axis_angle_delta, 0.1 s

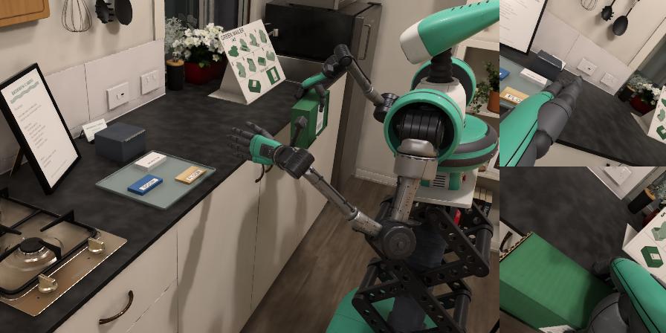R 477 -165 995, -8 -1 -100, 100 3 -8, 62, tips 15 7 124, 22 84 125, 4 84 125, -12 84 122, -27 83 109. L 463 260 1030, 31 -90 -30, -95 -29 -11, 29, tips 55 -104 74, 27 -143 97, 4 -153 102, -17 -145 97, -40 -123 85. Base. Camera -55 1491 1631, 37 -81 -46, -89 -44 6

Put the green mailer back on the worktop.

right position: 0.3 3.4 4.6; rotation: 0.00 0.01 -1.00 1.0; gripper: 4.7; thumb: -0.1 2.8 -0.4; index: -0.1 -1.4 -0.1; middle: 0.0 -0.8 -0.1; ring: 0.0 -0.4 -0.1; little: 0.0 -0.2 0.0
left position: 0.6 -2.6 0.7; rotation: -0.98 0.11 0.16 9.7; gripper: 2.9; thumb: 0.0 0.0 0.0; index: 0.0 0.0 0.0; middle: 0.0 0.0 0.0; ring: 0.0 0.0 0.0; little: 0.0 0.0 0.0
base: 0.0 0.0 0.0
